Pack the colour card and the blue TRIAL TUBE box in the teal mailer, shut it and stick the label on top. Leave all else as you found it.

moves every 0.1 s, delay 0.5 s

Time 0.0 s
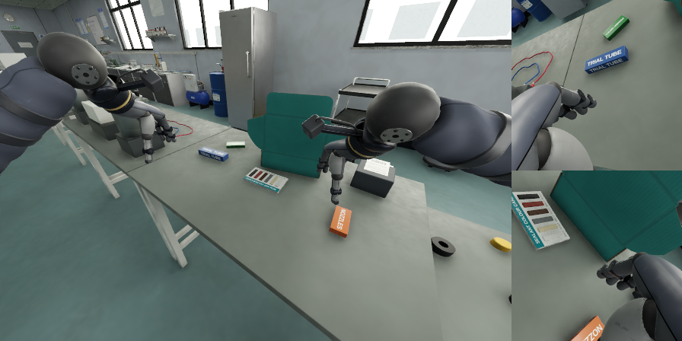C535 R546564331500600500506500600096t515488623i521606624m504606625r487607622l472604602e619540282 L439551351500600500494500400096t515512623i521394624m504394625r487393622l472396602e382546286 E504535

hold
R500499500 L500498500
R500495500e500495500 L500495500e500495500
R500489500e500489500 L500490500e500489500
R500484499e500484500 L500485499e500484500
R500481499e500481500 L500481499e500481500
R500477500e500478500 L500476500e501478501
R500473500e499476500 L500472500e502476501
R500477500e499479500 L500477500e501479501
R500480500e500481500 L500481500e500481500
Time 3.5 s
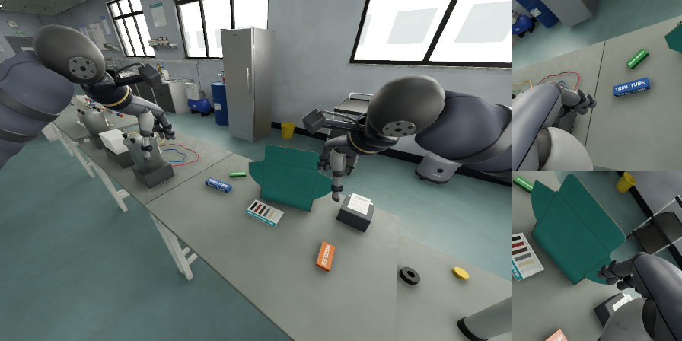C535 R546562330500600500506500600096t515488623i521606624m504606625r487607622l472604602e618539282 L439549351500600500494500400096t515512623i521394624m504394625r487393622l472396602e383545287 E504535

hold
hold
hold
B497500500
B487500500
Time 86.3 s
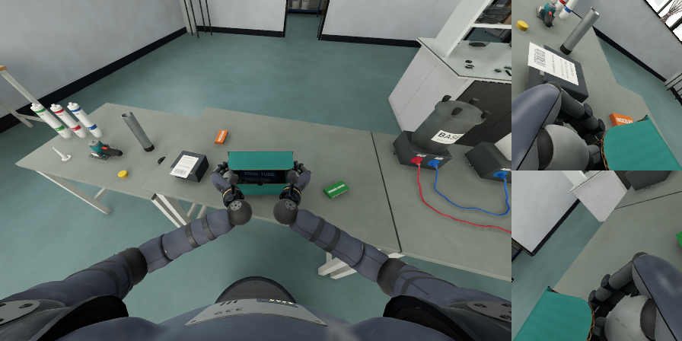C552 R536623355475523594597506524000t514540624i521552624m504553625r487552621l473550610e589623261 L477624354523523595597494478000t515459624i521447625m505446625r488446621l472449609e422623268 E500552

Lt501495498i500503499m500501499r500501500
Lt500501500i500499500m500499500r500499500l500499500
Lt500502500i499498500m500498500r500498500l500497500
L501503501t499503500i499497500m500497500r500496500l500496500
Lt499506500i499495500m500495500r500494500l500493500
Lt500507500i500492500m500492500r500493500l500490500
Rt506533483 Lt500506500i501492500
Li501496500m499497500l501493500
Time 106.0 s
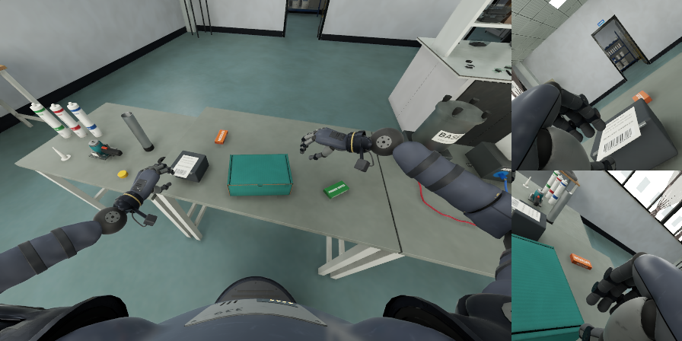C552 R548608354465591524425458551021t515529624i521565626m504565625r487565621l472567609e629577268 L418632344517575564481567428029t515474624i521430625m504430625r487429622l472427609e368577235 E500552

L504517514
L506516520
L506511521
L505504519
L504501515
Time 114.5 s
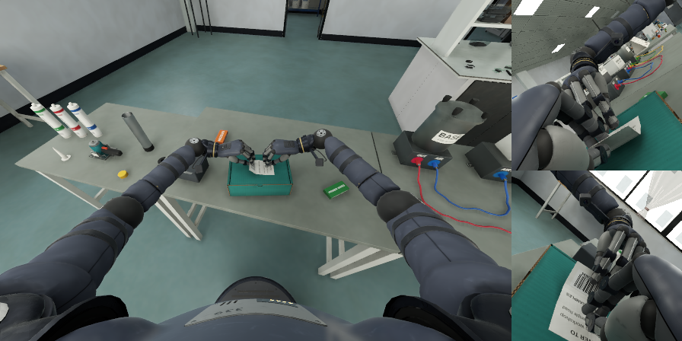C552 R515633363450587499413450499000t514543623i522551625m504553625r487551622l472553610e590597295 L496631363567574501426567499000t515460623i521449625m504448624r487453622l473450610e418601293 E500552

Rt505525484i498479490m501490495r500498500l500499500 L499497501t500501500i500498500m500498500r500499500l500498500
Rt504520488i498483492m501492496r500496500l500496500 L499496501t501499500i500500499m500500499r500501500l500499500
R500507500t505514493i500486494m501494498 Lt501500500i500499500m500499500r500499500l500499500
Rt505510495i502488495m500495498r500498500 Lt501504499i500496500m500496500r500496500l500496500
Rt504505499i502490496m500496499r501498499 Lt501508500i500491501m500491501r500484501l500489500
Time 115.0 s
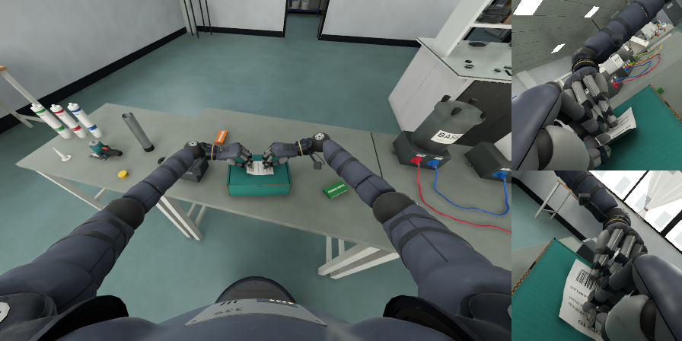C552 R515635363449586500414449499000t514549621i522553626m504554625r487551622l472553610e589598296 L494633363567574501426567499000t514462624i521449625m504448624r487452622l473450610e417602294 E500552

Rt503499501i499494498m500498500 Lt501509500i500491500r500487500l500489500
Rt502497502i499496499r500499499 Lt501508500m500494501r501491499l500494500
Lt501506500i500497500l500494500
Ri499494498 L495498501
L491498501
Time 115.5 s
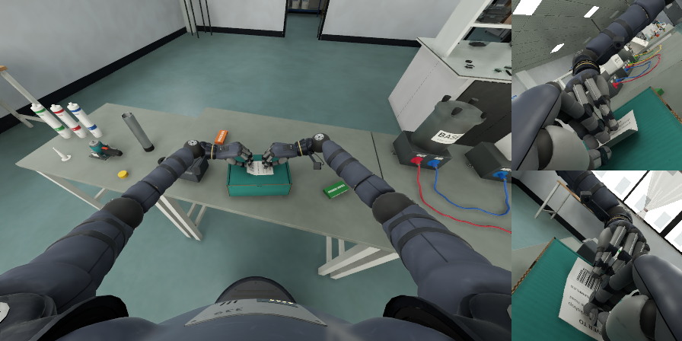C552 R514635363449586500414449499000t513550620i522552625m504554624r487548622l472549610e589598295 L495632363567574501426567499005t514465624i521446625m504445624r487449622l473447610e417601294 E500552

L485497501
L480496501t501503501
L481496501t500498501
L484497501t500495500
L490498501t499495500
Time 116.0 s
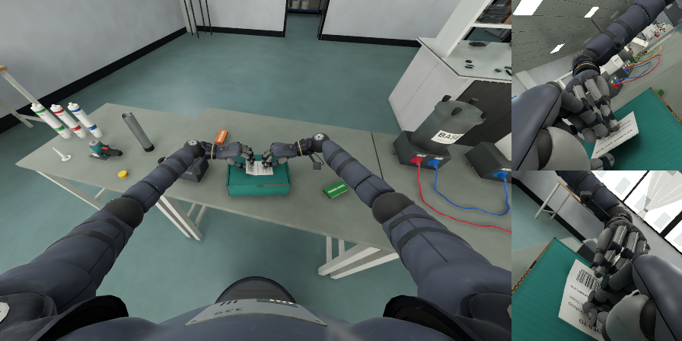C552 R514635363449586500414449498000t513550621i521554626m504555626r487547621l472549610e588598295 L494632363567574501426567499020t515472624i521438625m504437625r488437621l472435610e416601293 E500552

hold
hold
hold
hold
hold
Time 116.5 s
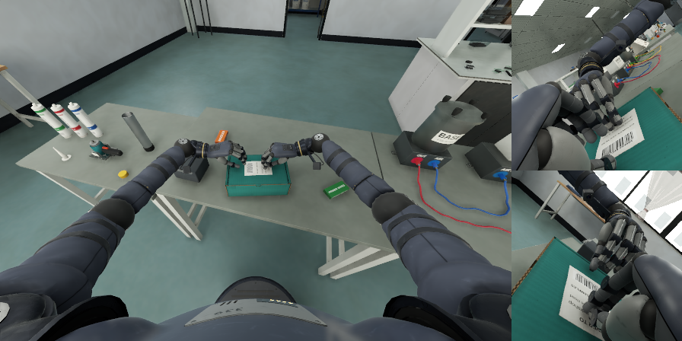C552 R514635363449586500414449499000t513550621i521554626m504556626r487547621l472549610e589598295 L485630363567574501426567499019t516471624i521437625m504437625r488437621l472434610e412600292 E500552

L501501502
L502501502
hold
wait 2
L492501500t500498500r500501500l500502500
L481502498t501494499i500502500m500501500r500505500l500506500
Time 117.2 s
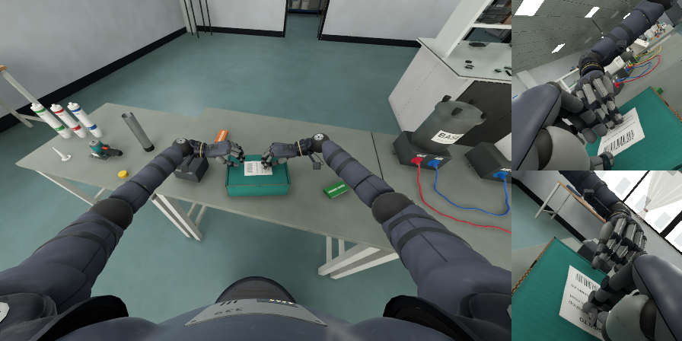C552 R514635363449586500414449499000t513550621i521554626m504556626r487547621l472549610e589598296 L485630363567574501426567499017t515469624i521437625m504437625r488437621l472434610e412600292 E500552

L466502496500499500500t500495500i500504500m500505500r500504500e483501489
L456504494t500496500i500504500r500504500l500506499e480500486
L458511494500499500500t500497500i500504500m500505500r500504500l500506499e484500488
L469519496500499500500t500496500i500504500m500505500r500504500l500506500e493502493
R502505500 L486527498t500496500i500504500m500505500r500504500
R501504500 L500529500t500496500i500505500m500505500r500504500
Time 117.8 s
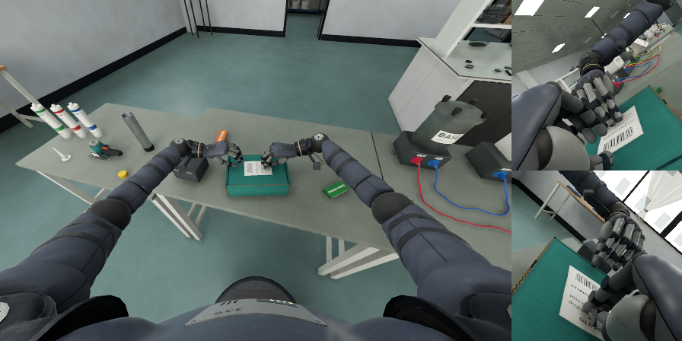C552 R514635363449586500414449498000t513550621i521554626m504556626r487547621l472549610e589598295 L480630362567574501426567499013t515466624i521438625m504438625r488440621l472438610e408600290 E500552

R496503500 L508522501t500496500i500505500m500504500r500504500
R489503499e495498504 L509512501t500499500i500501500m499500500
R480504499500499499500t502498501r500503500l500502500e491498505 L505505501t500494498i500503499m500502499
R475504499t503500501i499493498l500503500 Lt501489497i500506498m500503499
R473504499t503501500i499493497l500503500 L500501501t501488496i500507498m500503499
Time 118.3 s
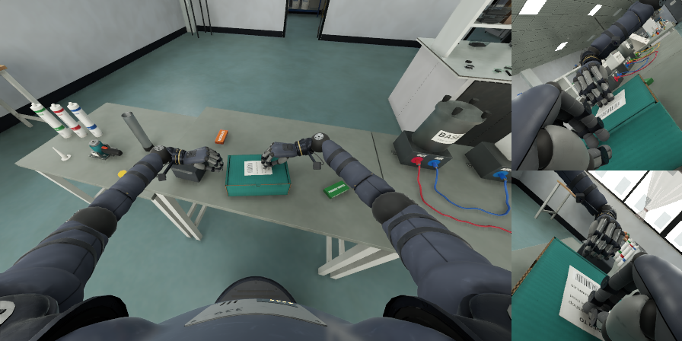C552 R514635363449586500414449499000t513550621i521554626m504555626r487547621l472549610e589598296 L464639360567574503426567498000t515461624i521445625m504446625r488446621l472446609e406601287 E500552

R474504499499499500500t503502500i499492497m500497499 Lt500497499i500503499m500501500
R475504498t503503499i499491497m501496498
R475504498500499499500t503504499i499491497 Lt500497499
R478504499t503499501i499493498m500497499l500496500
R482504499t502498501 L499500500
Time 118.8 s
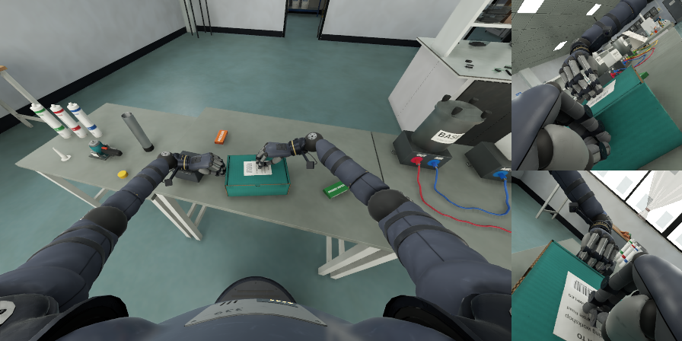C552 R506635363450586500414450498000t513549621i521554626m504554626r487549621l472551609e584598298 L466644360567574503426567498000t515457624i521447626m504450625r488449621l472447609e409602288 E500552

R489503499m500497499l501501500 L496499500
R495501500t503500500m501496498 L493498501
R499495500t503502500i500492497 L494494501
R501486500 L497490500
R511476498500502500500t502500500i499495498m500498499r500502500l500502500e520492499 L499486499500499500500
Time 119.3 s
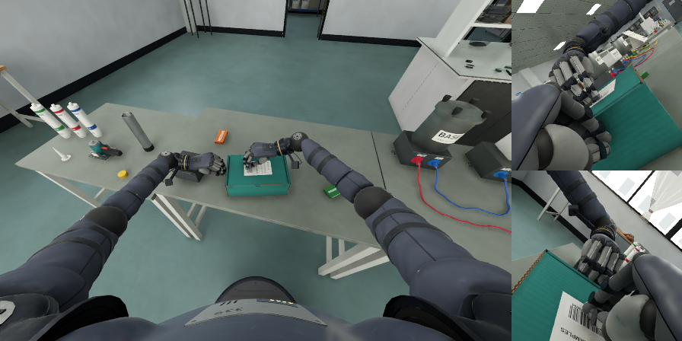C552 R494635363450587499413450497000t513549621i521554627m504554626r487549621l472551610e577598300 L466644360567574503426567498000t515457624i521447626m504450625r488449621l472447609e408602288 E500552

R524472496500504500500t502494501i499501499m500501499r500505501l500504500e533492494 L498483497500498500500
R539476493500506500500t502486502i500510501m500507500r500509500l498510500e542495486 L496479495500497500500t500499499i499501499m500499500r500498500l500499500
R548482492500507501500t502490503i500504500m500503500r500506501l500505500e546496479 L495476494500495500500t500502500i500499500m500496500r500496500l500497500
R552485491500508501500t501486501i500509499m500509500r500509500l500506499 L491474492500493500500t500511500i500490500m500492500r500489500l500491500
R552485491500509500500t500495500i500502499m500503500r500504500l501503500 L488473489500491500500t500505500i500497500m500495500r500495500l500495500
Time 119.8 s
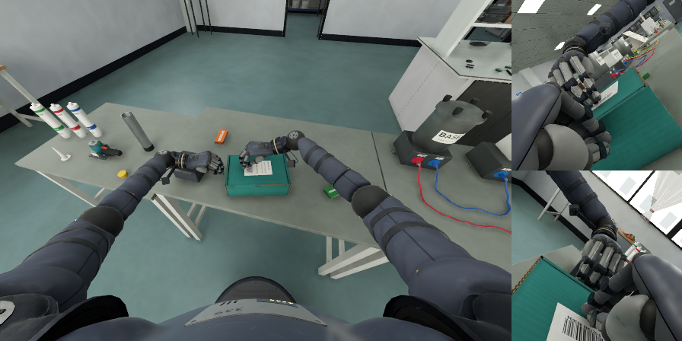C552 R492631362450587498413450497000t513548622i522552626m504553626r487550621l473553610e580596300 L464640360567574503426567497000t515457624i521447626m504450625r488449621l472447609e406601286 E500552

R552485491500509500500t500490500i500510500m500510500r500509500l500510500 L486472487500489500500t500511500i500490500m500489500r500491500l500493500
R552485491500508500500t500497500i500503500m500503500r500504500l500505500 L485472487500489499500t500504500i500497500m500495500r500497500
R552486491499508500500t500490500i500510500m500510500r500510500l500510500e536486471 L485473487500489499500t500511500i500490500m500488500r500490500l500489500
R552486492499509500500t500497500i500503500m500503500r500503500l500503500e534483471 L486475488500489500500t500503500i500497500m500497500r500497500l500495500
R551486492500508500500t500490500i500510500m500510500r500510500l500510500e530483470 L488478489500491500500t500510500i500490500m500490500r500490500l501490500
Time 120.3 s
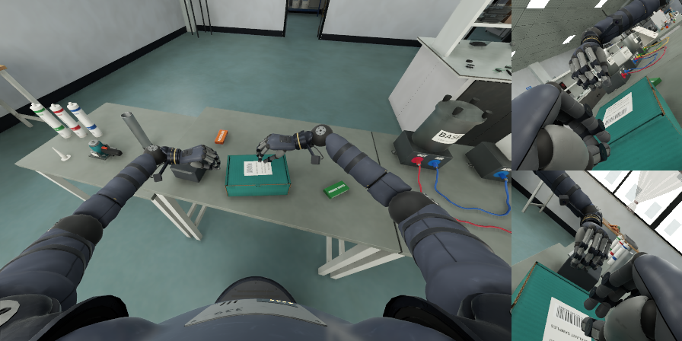C552 R515620359450587505414450509012t515533624i521560625m504560625r487560622l472561609e604593289 L461628357566575509426567490005t515463624i521442626m504444625r488442621l472441609e393598276 E500552

R547486492500507500500t500497500i500503500m500503500r500503500l500503500 L491482491500493499500t500503500i500497500m500497500r500497500l500497500
R536490494499506500500t500493500i500507500m500507500r500507500l500507500 L492486494500494499500t500511500i500490500m500490500r500490500l500490500
R523494497500504500500r500504500 L494490496500495500500
R511498499500502500500t500496500 L496495498r500494500
L499499499
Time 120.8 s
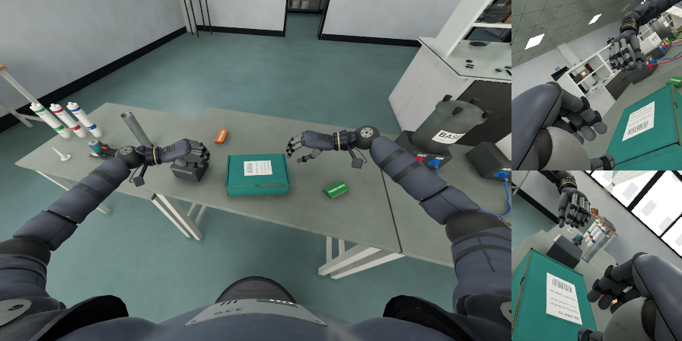C552 R544611354452587513416450523031t515524624i521570626m504570625r487570622l472572609e623586273 L453613351563575522429567475025t515473624i521433626m504433625r488433621l472431610e379591262 E500552

hold
hold
hold
hold
L499500499
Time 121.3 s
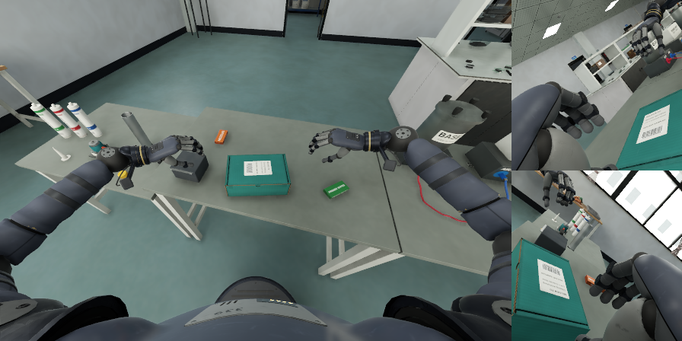C552 R558608352453587517419450530046t515517624i521577626m504578625r487578622l472580610e628582266 L450608348561574528432567470046t515484624i521423626m504423625r488422621l472420610e375587257 E500552

hold
hold
hold
hold
hold
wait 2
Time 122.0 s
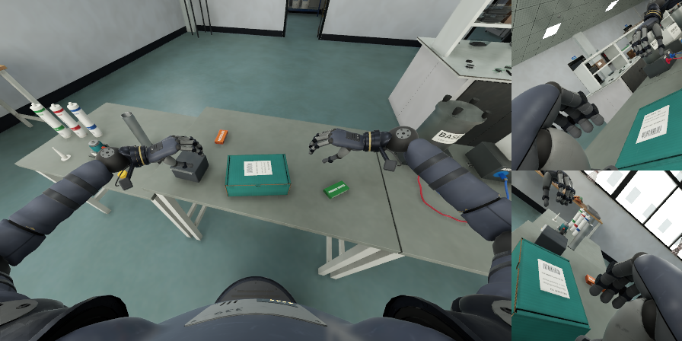C552 R558608352453587517419450530046t515516624i521578626m504578625r487578622l472580610e628582266 L450608348561574527432567470047t515484624i521422626m504422625r488422621l472420610e375587257 E500552

hold
hold
hold
hold
hold
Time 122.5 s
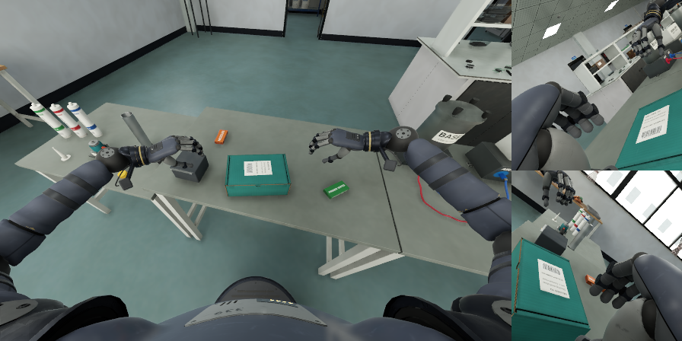C552 R558608352453587517419450530046t515516624i521578626m504578625r487578622l472580610e628582266 L450608348561574527432567470047t515484624i521422626m504422625r488422621l472420610e375587257 E500552

hold
hold
hold
hold
hold
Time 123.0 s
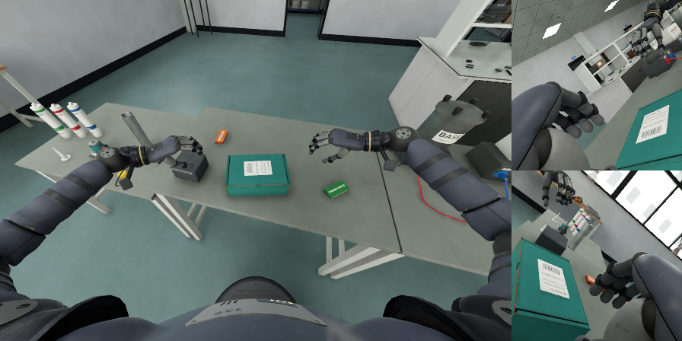C552 R558608352453587517419450530046t515516624i521578626m504578625r487578622l472580610e628582266 L450608348561574527432567470047t515484624i521422626m504422625r488422621l472420610e375587257 E500552

done
